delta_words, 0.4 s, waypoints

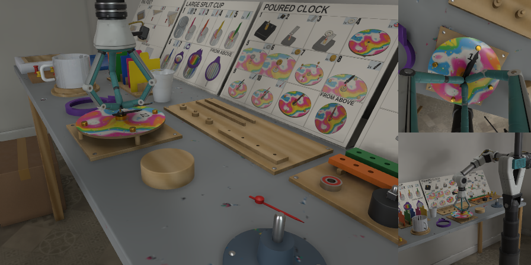R -168 245 661, 0 100 0, 39 0 -92, 7, tips 0 -8 166, 8 4 167, -10 6 167. Camera 284, 0 39 92, 100 0 0

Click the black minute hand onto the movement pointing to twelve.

R down 2 near 1 tipaway 0 close 7t500508496i490495494m510493494
